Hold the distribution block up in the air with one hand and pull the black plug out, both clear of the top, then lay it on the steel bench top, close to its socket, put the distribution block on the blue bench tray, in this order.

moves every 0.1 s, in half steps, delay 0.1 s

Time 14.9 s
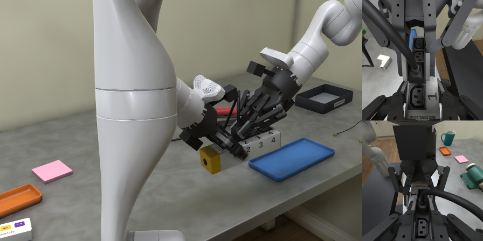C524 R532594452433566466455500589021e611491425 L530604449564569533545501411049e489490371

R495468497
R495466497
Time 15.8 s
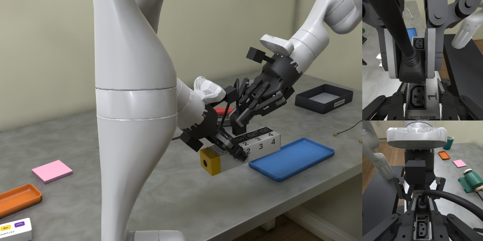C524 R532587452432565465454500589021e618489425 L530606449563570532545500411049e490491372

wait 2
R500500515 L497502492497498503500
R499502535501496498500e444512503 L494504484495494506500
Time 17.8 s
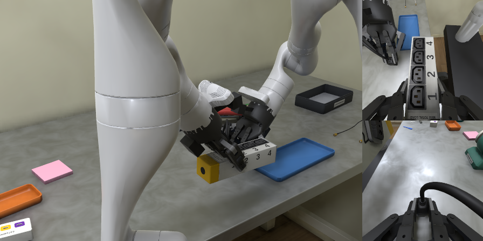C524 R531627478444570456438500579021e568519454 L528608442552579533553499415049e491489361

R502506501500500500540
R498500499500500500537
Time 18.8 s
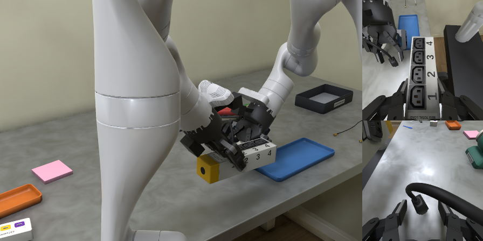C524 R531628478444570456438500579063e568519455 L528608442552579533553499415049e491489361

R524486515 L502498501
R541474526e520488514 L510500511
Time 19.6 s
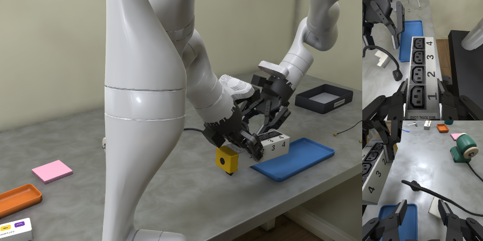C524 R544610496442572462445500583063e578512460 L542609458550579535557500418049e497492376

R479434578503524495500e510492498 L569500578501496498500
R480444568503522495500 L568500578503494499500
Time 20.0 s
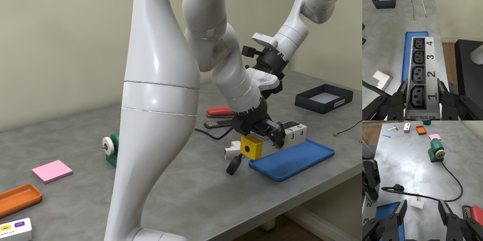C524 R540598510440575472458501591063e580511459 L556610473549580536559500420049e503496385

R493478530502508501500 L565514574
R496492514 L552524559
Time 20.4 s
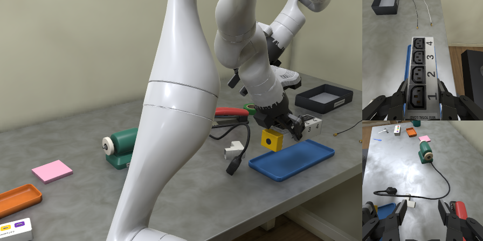C524 R538593517439576477464500593063e581511460 L571615490548579537562500421049e516505400

L506526507
L495512502
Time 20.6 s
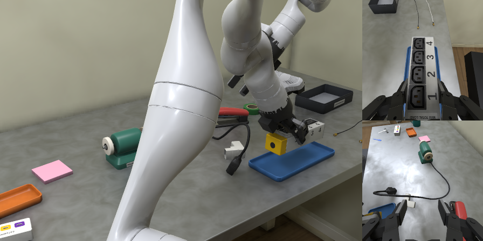C524 R538593517439576477464500593063e581511460 L573619491548579538562500421049e516507402

hold
hold
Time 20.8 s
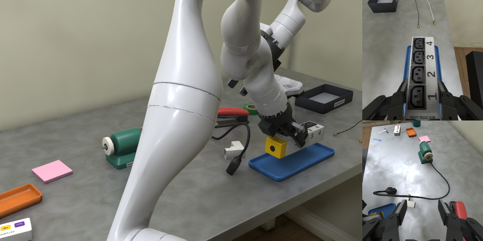C524 R538593517439576477464500593063e581511460 L573620492548579538562500422049e516507403

hold
hold
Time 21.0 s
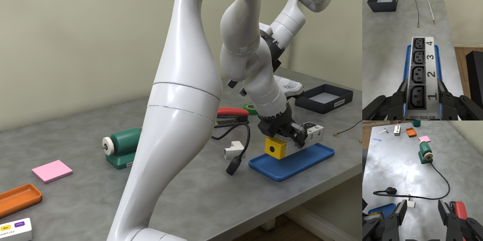C524 R538593517439576477464500593063e581511460 L573620492548579538562500422049e516507403

L500512500
L500528500
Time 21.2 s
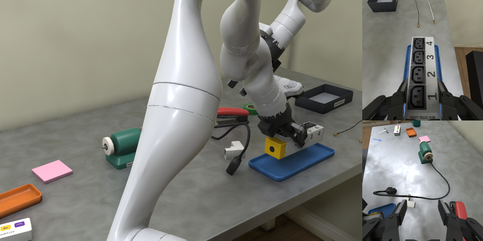C524 R538593517439576477464500593063e581511460 L573620492548579538562500422049e516507403

L498538499
L500530500
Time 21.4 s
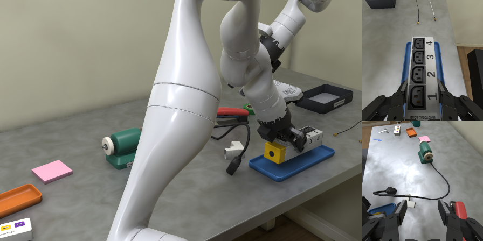C524 R538593517439576477464500593063e581511460 L572625492548579538562500422049e515509406

L499522502
L500520500498500499516
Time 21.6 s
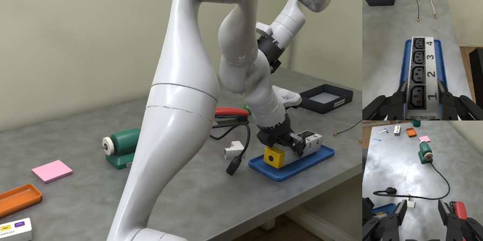C524 R538593517439576477464500593063e581511460 L572628492548579538562500422049e514510408

L500508500
hold
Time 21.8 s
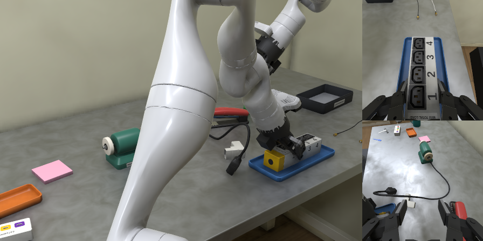C524 R538593517439576477464500593063e581511460 L573629492548579538562500422049e514511409

hold
hold
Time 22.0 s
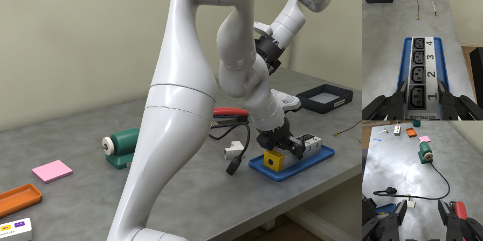C524 R538593517439576477464500593063e581511460 L572629492548579538562500422060e513511409

hold
hold
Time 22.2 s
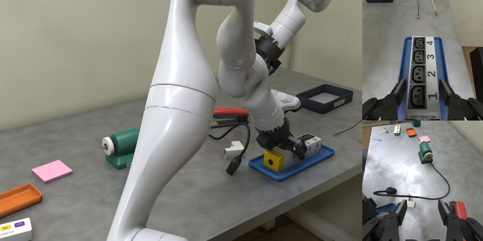C524 R538593517439576477464500593063e581511460 L572629492548579538562500422066e514511409

hold
L494486495
L485470489
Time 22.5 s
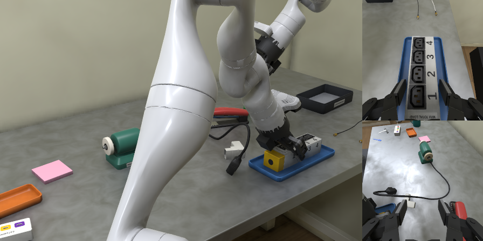C524 R538593517439576477464500593063e581511460 L572629492548579538562500422066e514511409

L476446480
L468432474e493460439
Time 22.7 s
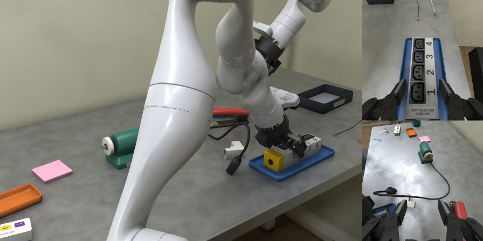C524 R538593517439576477464500593063e581511460 L571626491548579538562500422066e513509406

L467416471502500501500
L467416471500500500500
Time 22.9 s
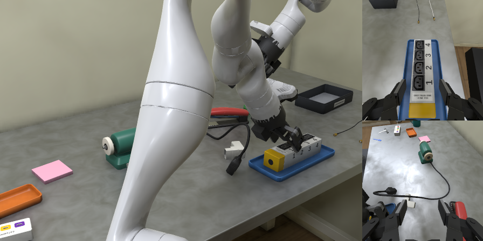C524 R538593517439576477464500593063e581511460 L567618488548579538562500422066e511504400

L472424476501500498500
L473434481
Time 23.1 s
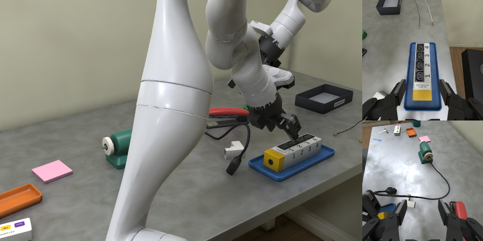C524 R538593517439576477464500593063e581511460 L563607484549578539562500422066e508498389

L481454484
L491472491500502500500
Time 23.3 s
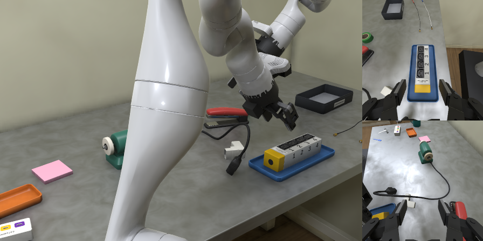C524 R538593517439576477464500593063e581511460 L560600482549578540563501422066e506496385

L498488495
hold
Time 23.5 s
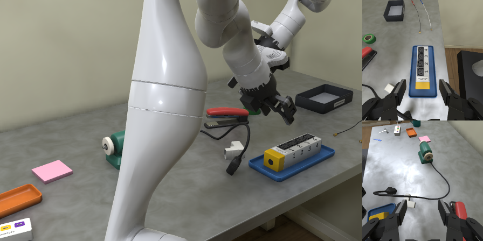C524 R538593517439576477464500593063e581511460 L560598481549578539562500421066e506495384

hold
hold
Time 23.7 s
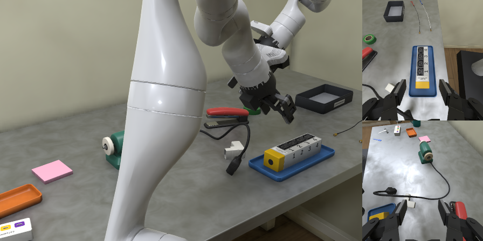C524 R538593517439576477464500593063e581511460 L559598481549578539562500421066e506495383

hold
hold
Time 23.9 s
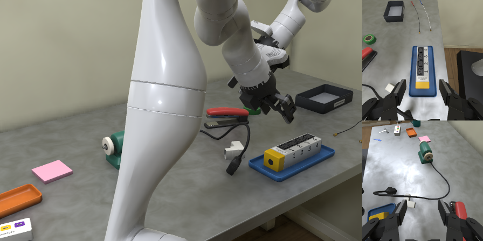C524 R538593517439576477464500593063e581511460 L559598481549578539562500421066e506495383

hold
hold
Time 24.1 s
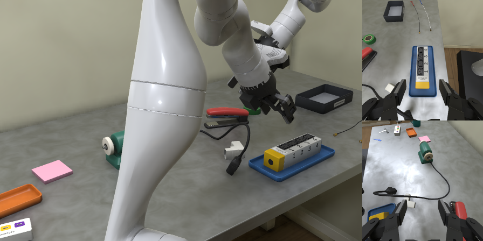C524 R538593517439576477464500593063e581511460 L559598481549578539562500421066e506495384

hold
hold
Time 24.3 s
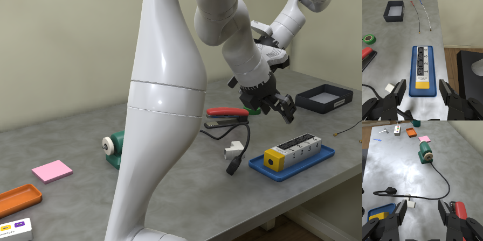C524 R538593517439576477464500593063e581511460 L559598481549578539562500421066e506495384

hold
hold
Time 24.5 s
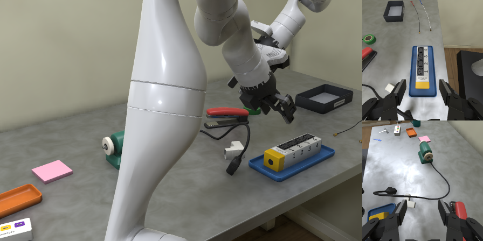C524 R538593517439576477464500593063e581511460 L559598481549578539562500421066e506495384

done
